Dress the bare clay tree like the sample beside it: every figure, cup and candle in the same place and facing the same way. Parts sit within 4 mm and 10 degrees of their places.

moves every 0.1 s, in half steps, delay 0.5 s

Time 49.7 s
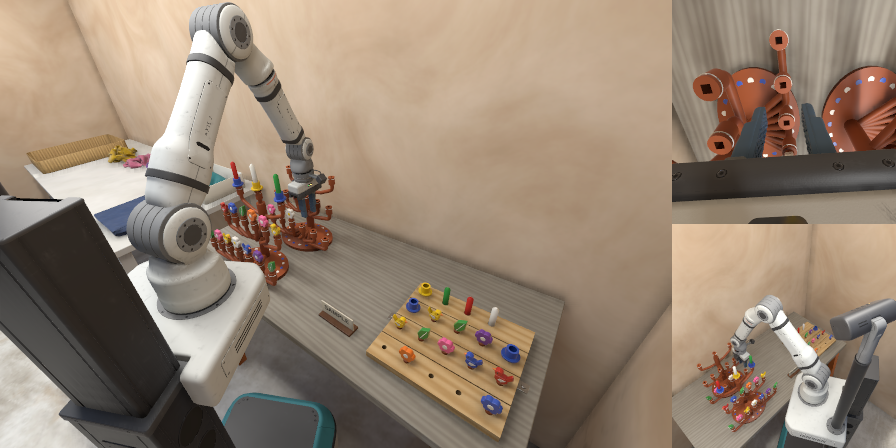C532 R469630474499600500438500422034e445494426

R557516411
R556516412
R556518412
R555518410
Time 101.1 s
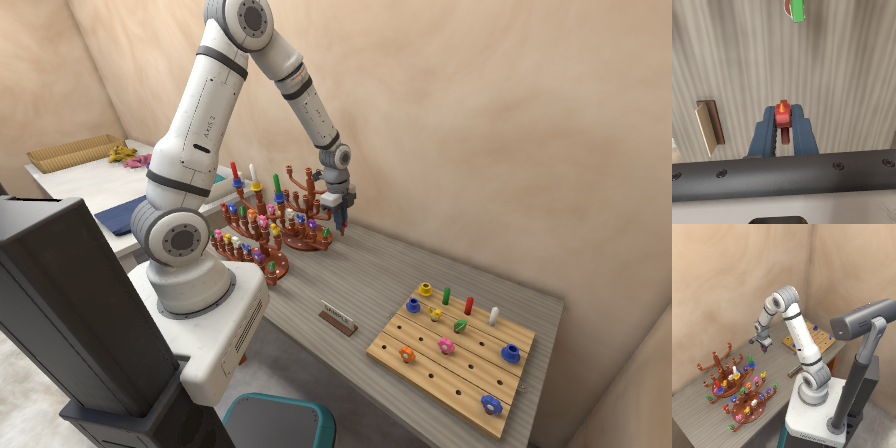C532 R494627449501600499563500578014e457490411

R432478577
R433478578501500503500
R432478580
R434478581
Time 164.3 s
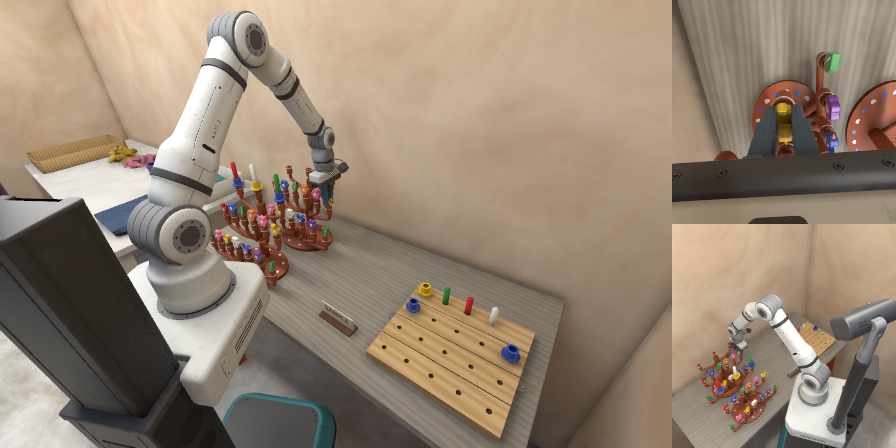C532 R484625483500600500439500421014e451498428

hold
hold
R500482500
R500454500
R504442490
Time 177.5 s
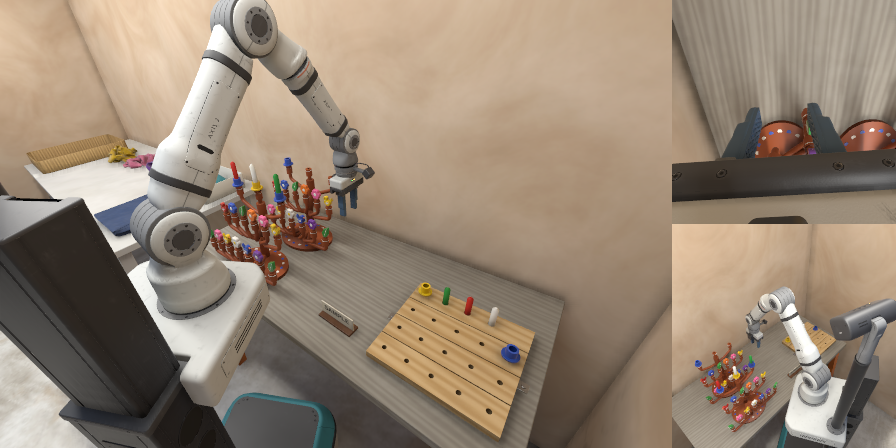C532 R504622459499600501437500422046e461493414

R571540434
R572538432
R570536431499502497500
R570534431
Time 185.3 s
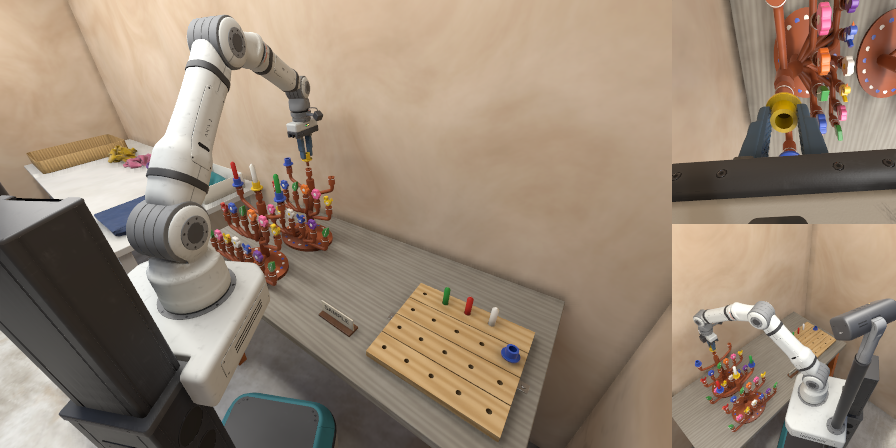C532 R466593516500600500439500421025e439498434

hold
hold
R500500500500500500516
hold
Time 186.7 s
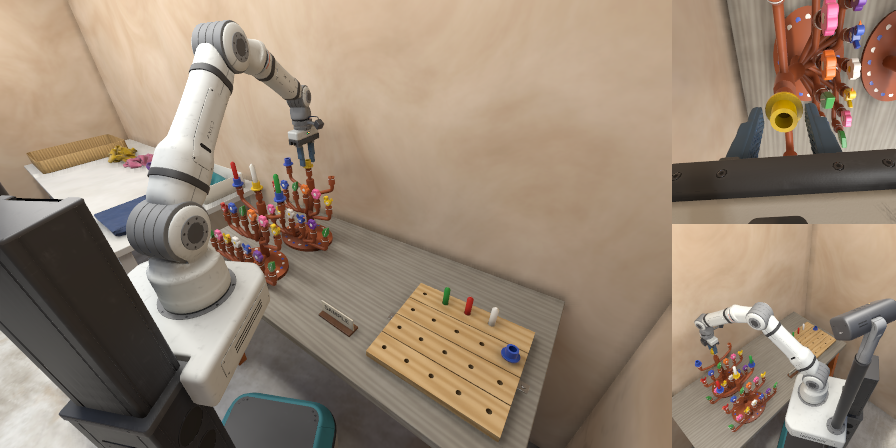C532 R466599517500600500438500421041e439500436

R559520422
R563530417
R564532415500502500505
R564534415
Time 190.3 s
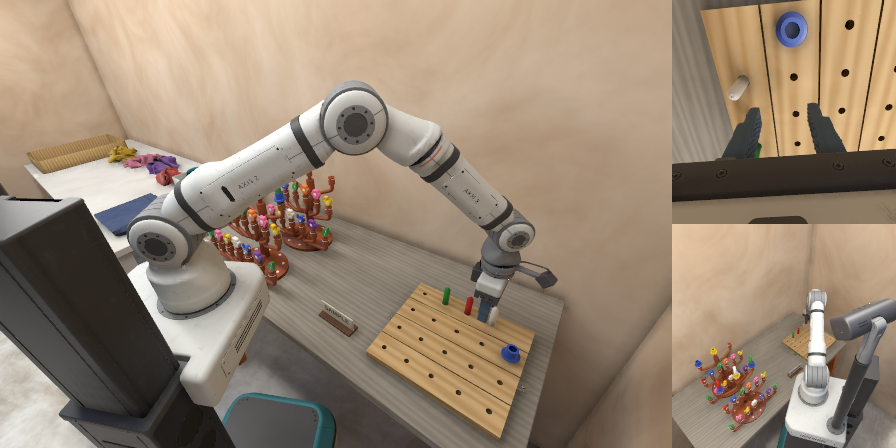C532 R580645369499600500437500423046e507528369

hold
hold
R500500500
R500504500
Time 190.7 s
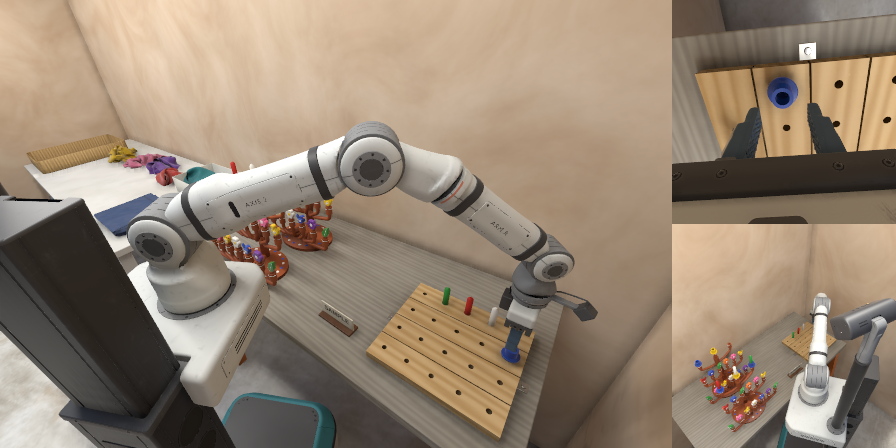C532 R589652357499600500436500423046e512542362

R502520501
R502538504
R502542504
R499534502
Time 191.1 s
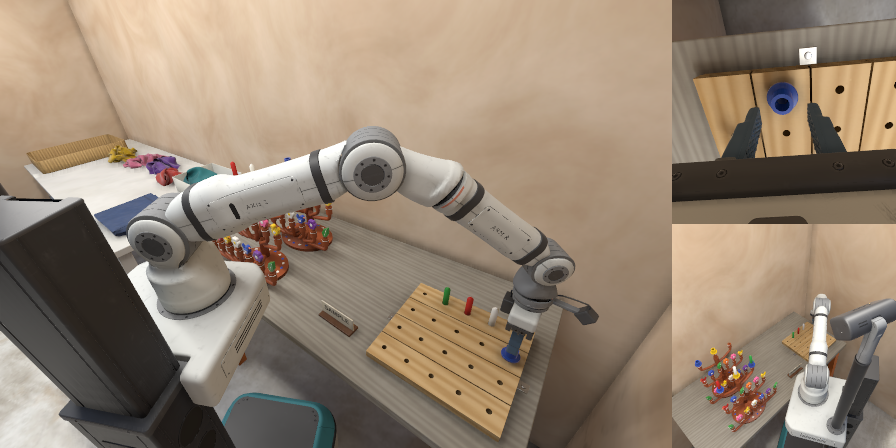C532 R590653357500600500436500423046e512543362

R500518500
hold
hold
R500498500500500500460
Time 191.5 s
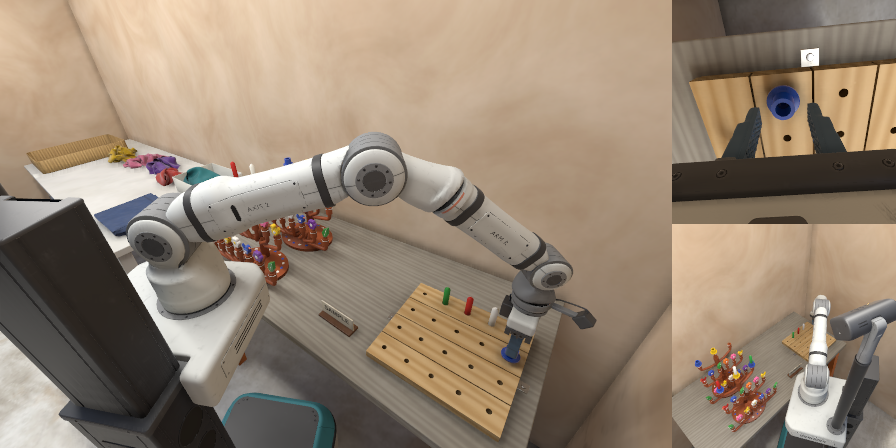C532 R590658357500600500436500423046e513546362

R500500500500500500460
R500500500500500500460
hold
R500498500500500500464
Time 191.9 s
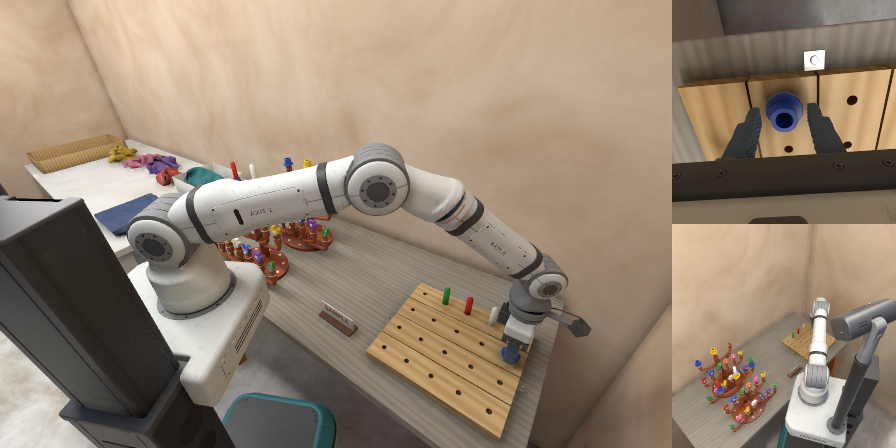C532 R590663357500600500436500423046e514550362

hold
R500500500
hold
R500496500
R500478500
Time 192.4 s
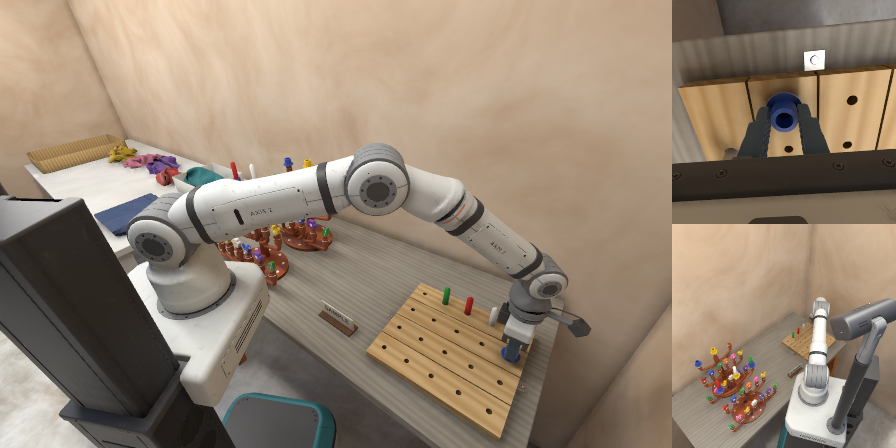C532 R590663357500600500436500423026e514550362

R498456503
R485444519
R471444538
R457450560
R444456576
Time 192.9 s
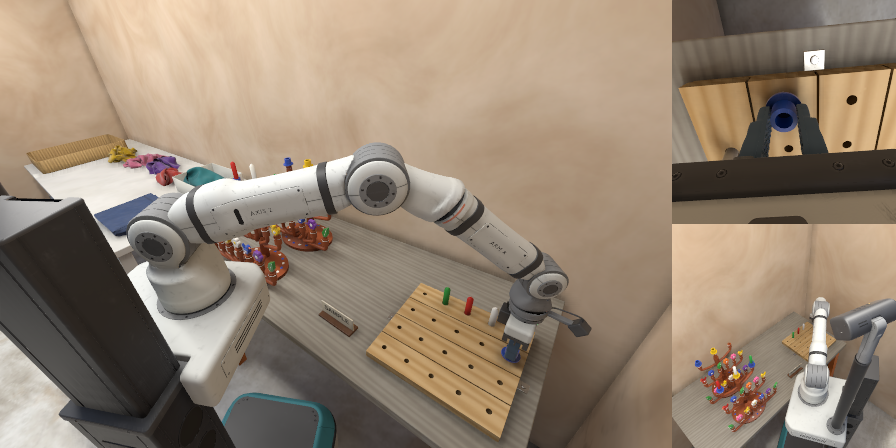C532 R590662357500600500436500423025e514549362

R439460584
R438462586502498501500
R439464584
R442460584
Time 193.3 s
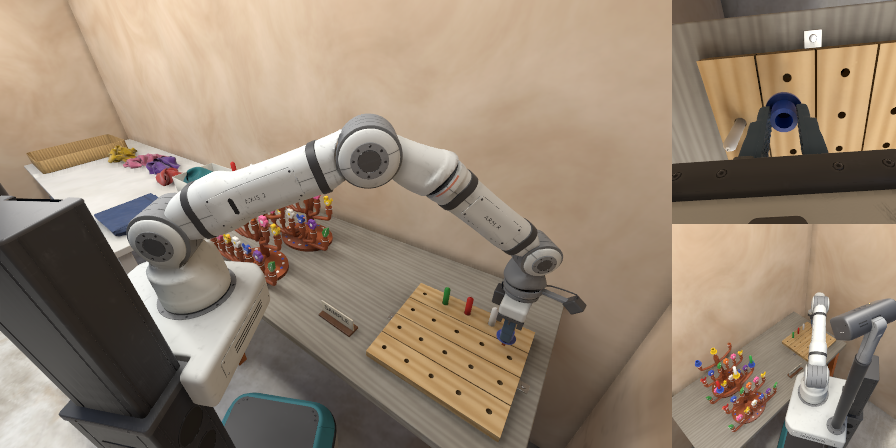C532 R586650363500600500436500423025e511538365

R442458584
R440456583
R440456583
R440456583
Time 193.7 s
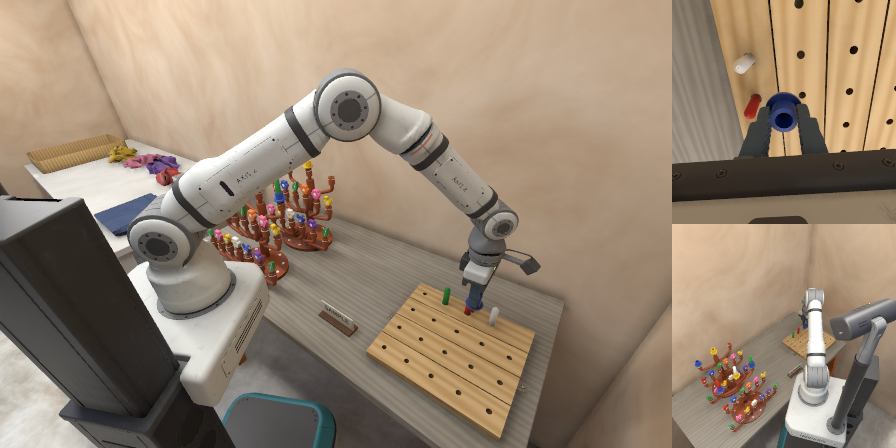C532 R573642381500600500436500423025e504522374

R440458583
R442458584502498501500
R442460584
R440460583
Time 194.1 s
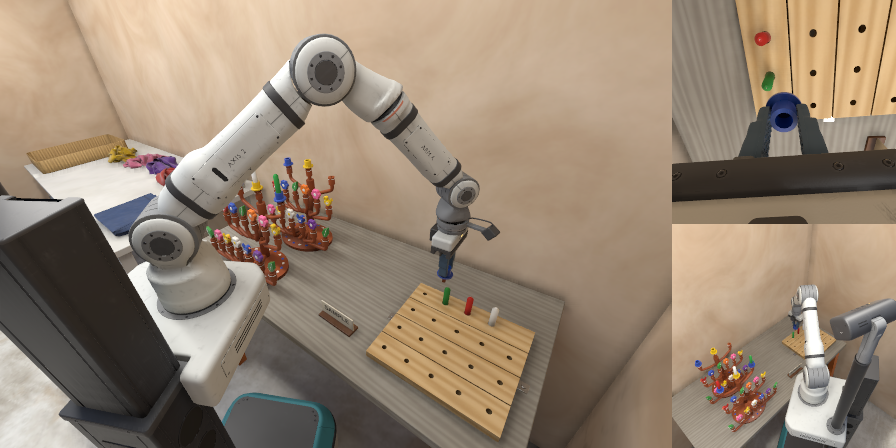C532 R560632399500600500436500423025e494510384

R440460583
R440458583
R440458583
R440458583
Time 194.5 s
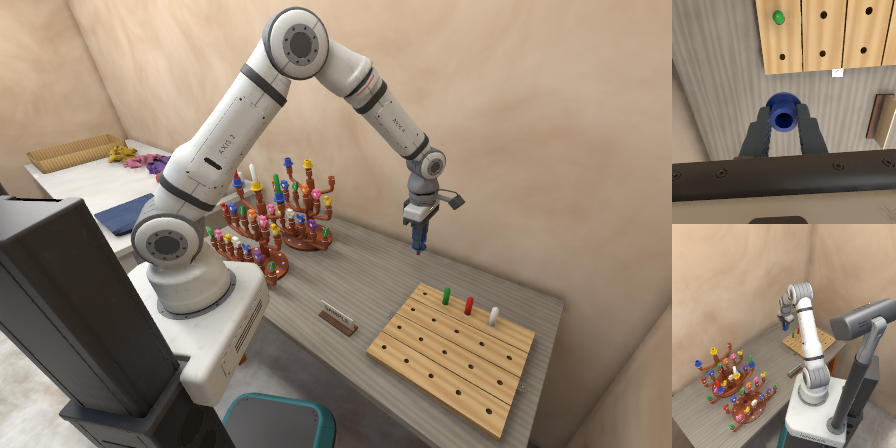C532 R547623418500600500437500422025e484501393

R442458584
R442458584500498500500
R442458584
R439460584
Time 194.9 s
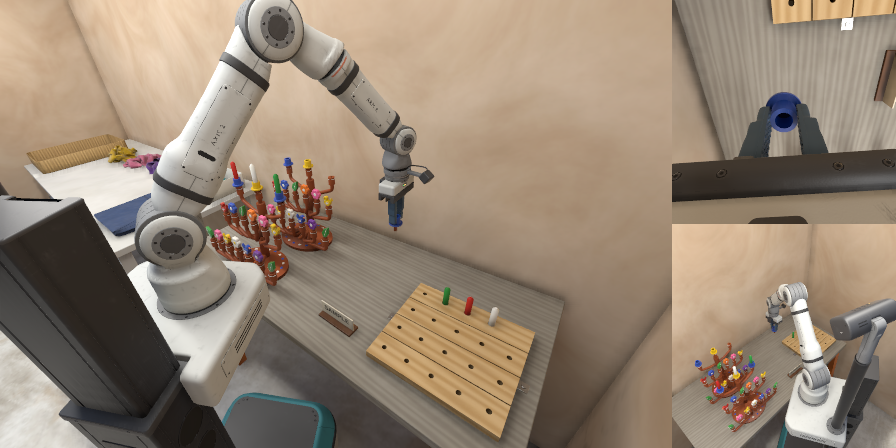C532 R534614436500600500437500422025e473494400

R439460584502500501500
R442460584
R443458582
R441456581
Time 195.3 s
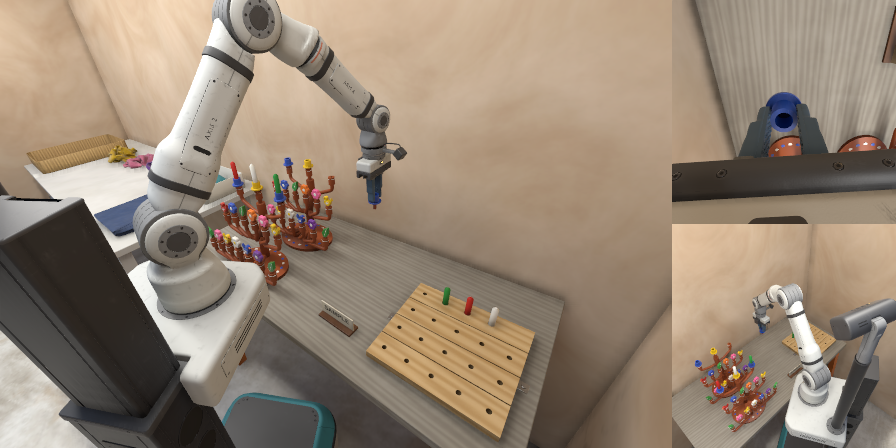C532 R520605454500600499438500422025e463490406

R441454581502498501500
R441454581
R446462577
R451474569
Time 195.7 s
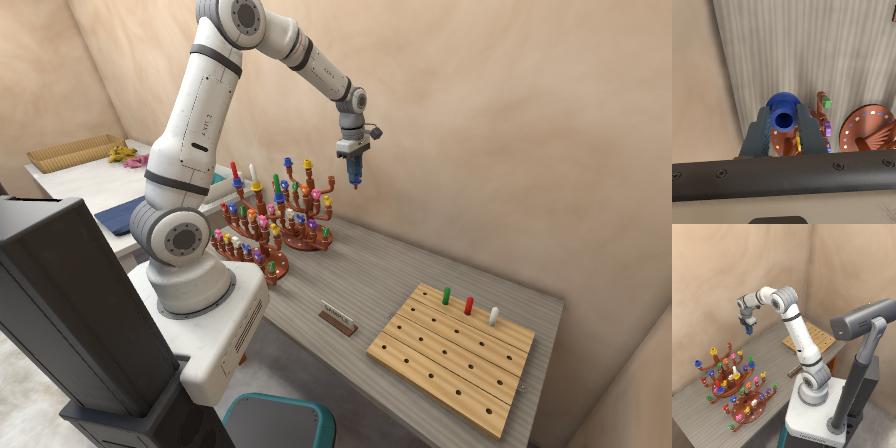C532 R507596473500600500438500422025e455489411

R468494546
R482508524
R495508508
hold
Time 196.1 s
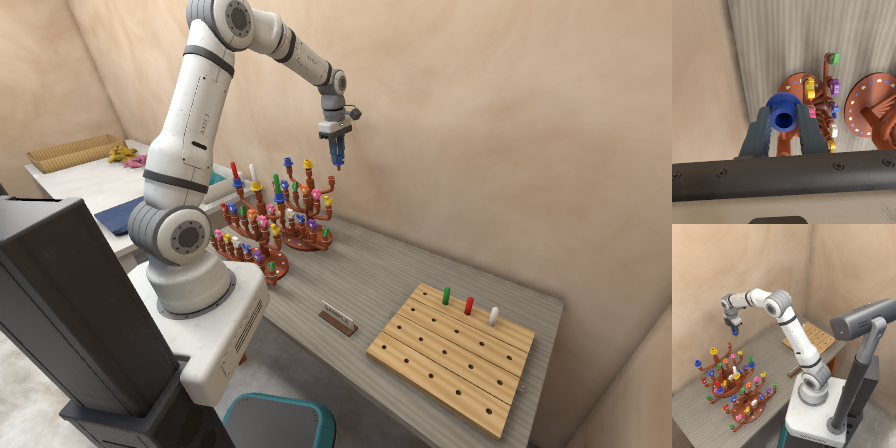C532 R494586491500600500438500421025e448489417

hold
hold
R498514499
R498530499
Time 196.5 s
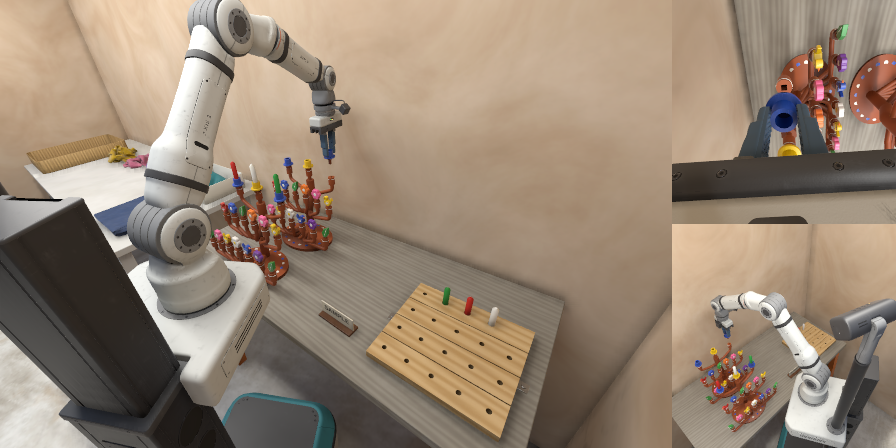C532 R488585499500600500438500421025e446492423

R500536500
R500534500
R500532500
R500528500
R500524500
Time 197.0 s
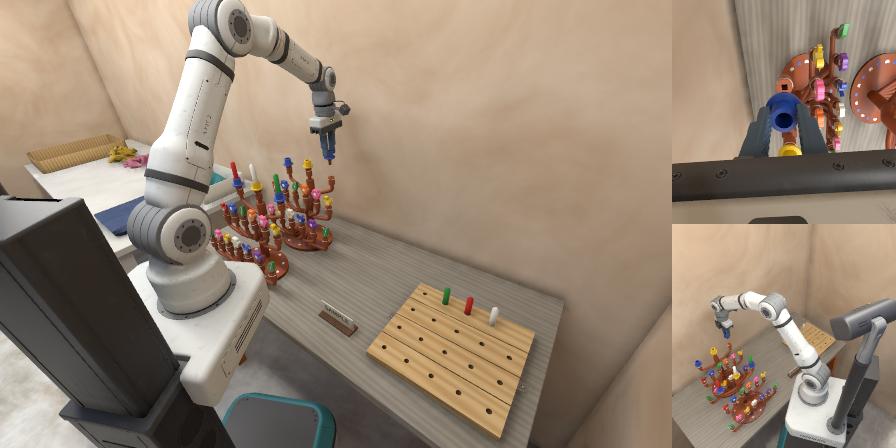C532 R488587499500600500438500421025e446492423

R498524499
R500526500
R500524500
R500514500
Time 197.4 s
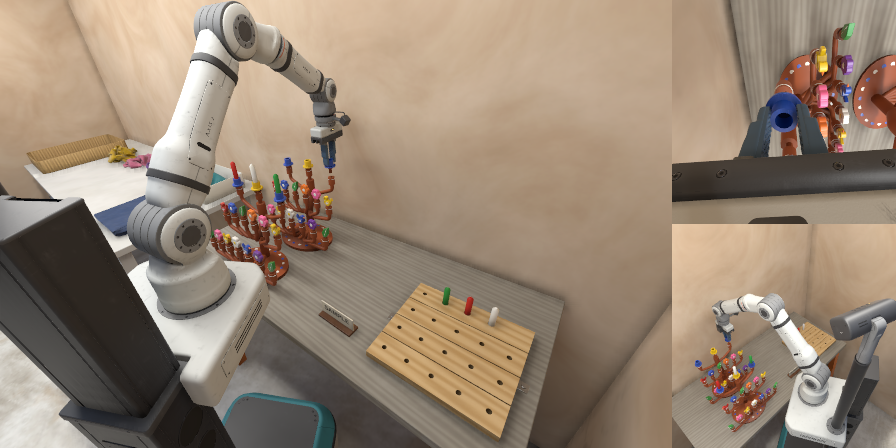C532 R488594499500600500438500421025e447494425

hold
hold
R500500500500500500516
hold
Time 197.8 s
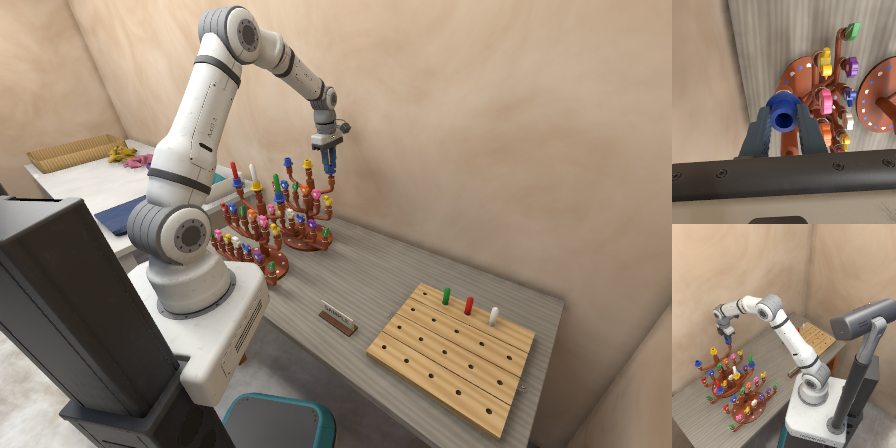C532 R488600499500600500438500421025e448496427

hold
hold
hold
hold
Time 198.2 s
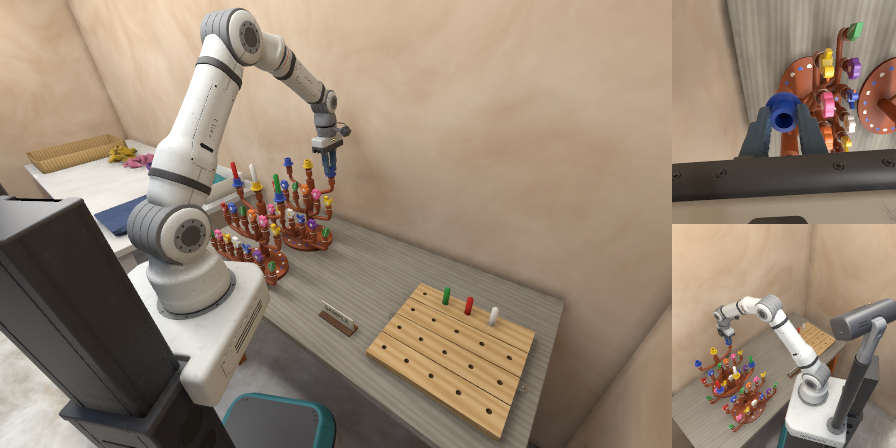C532 R488602499500600500438500421025e449496428

R500492500
R500476500
R504468493
R515470481
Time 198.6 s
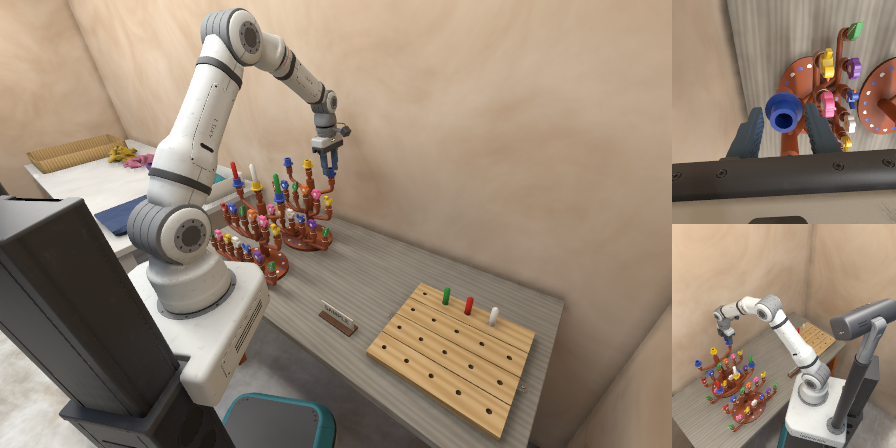C532 R488602499500600500438500421041e449496428

R528488463
R543510447
R554526435
R560536429
R562538426498502499495
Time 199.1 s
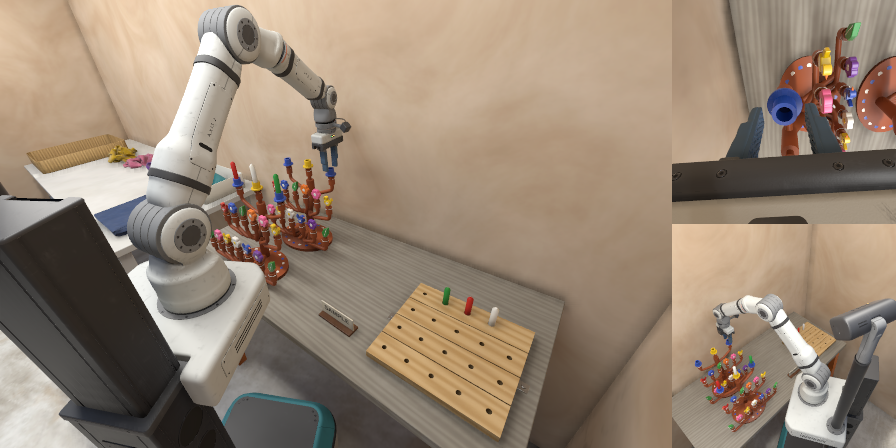C532 R488598499500600501438501421041e448495426

R563536424
R563532424
R563530424
R563530424
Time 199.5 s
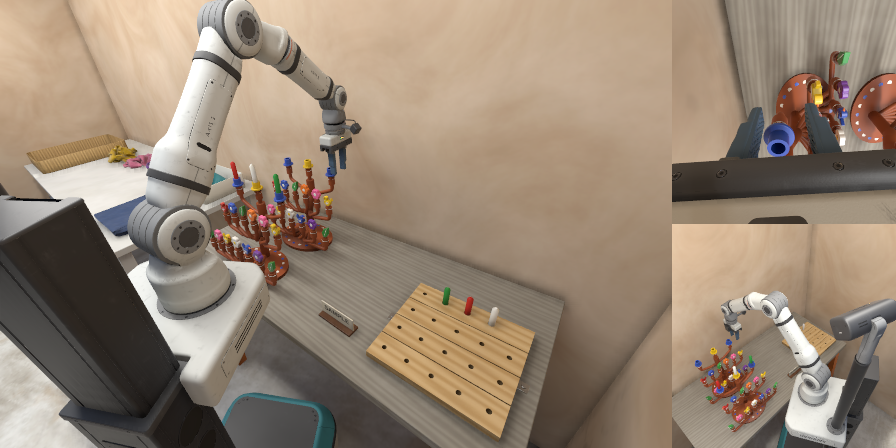C532 R497599489500600501438500421041e451493421

R563532424
R563534424
R563534424
R563534424
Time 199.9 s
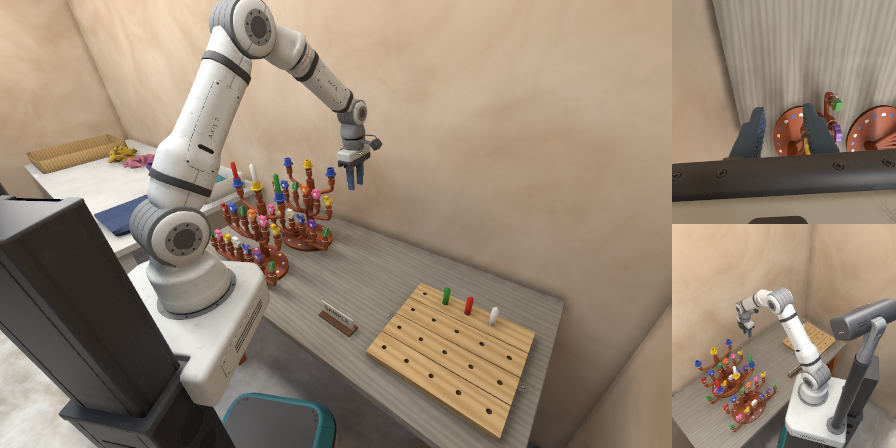C532 R511607472500600500438500422036e459493415

R562532426498502499500
R562532426
R563532424
R563534424
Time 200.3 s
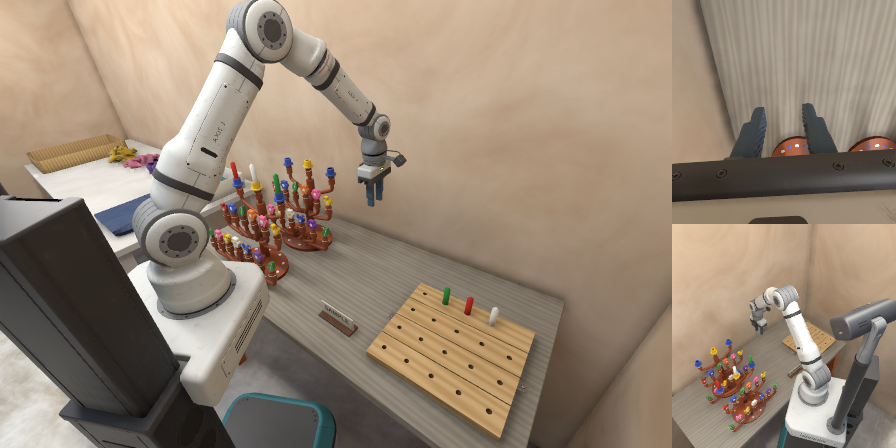C532 R525614455500600500438500422036e468495410

R563534424
R563534427500502500500
R562534426
R562534426
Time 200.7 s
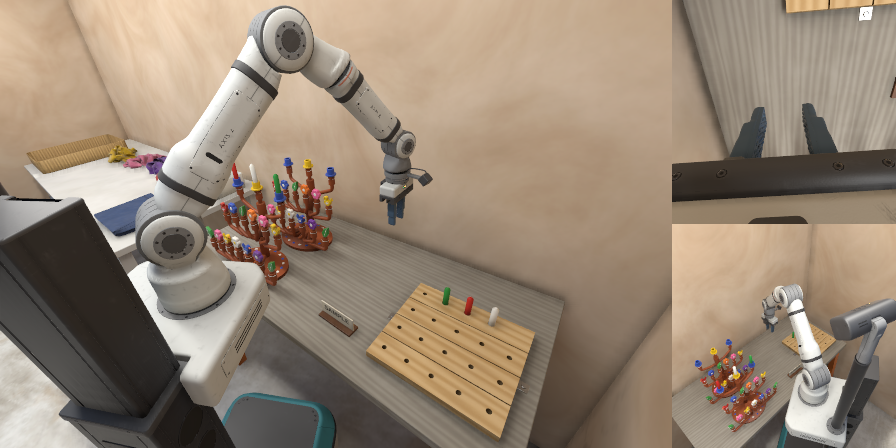C532 R538621439500600500437500422036e478500404

R563534424
R563532424
R563528424
R560530429
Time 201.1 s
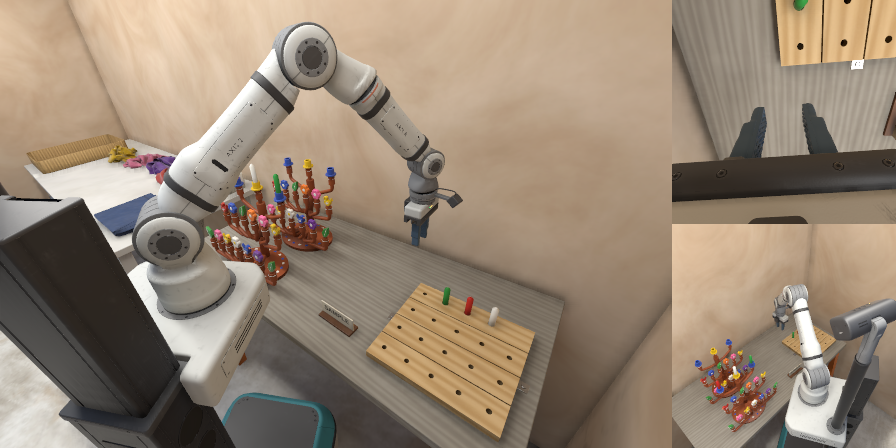C532 R552629422500600500437500423036e488507397

R553534436498502499500
R537534453
R521528475
R507518493
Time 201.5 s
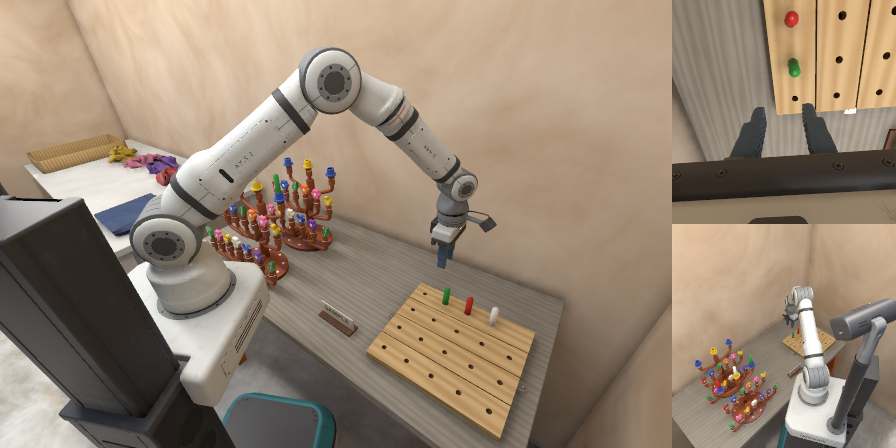C532 R566636406499600500436500423036e498516389

R501508498
hold
R500500500
hold
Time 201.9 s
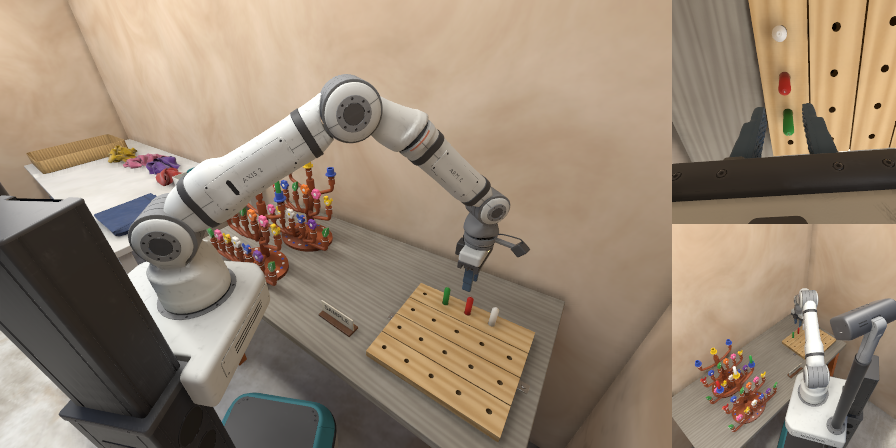C532 R577644392499600500436500423036e505526382

R502512501
R500532500
R500554500
R500568500
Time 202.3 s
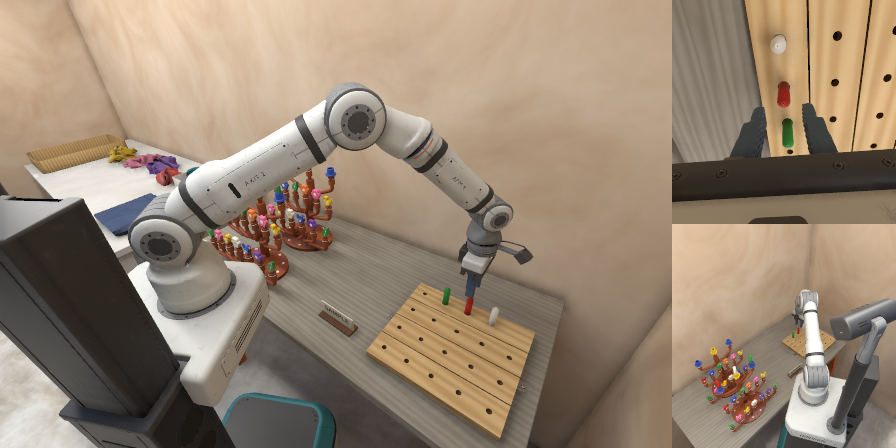C532 R578646391500600500436500423036e506528381

R500562500
R500546500
R500528500501498498500
hold
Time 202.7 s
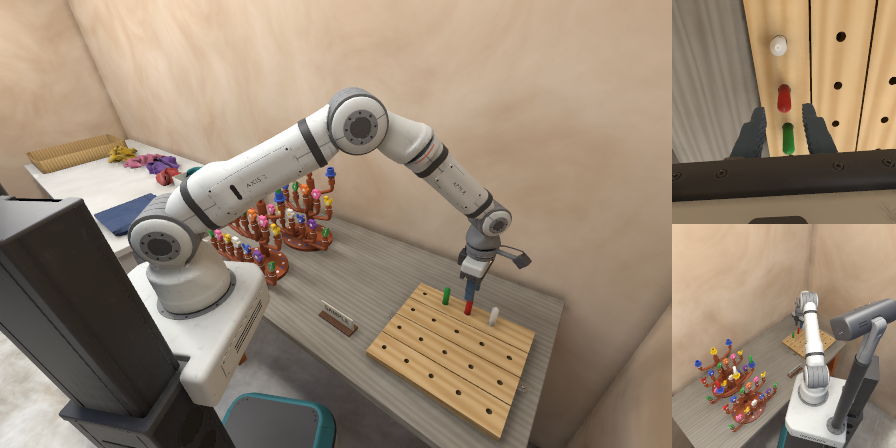C532 R578651391500600500436500423036e507530381

R500502500500500500500
hold
R500500500500500500464
hold
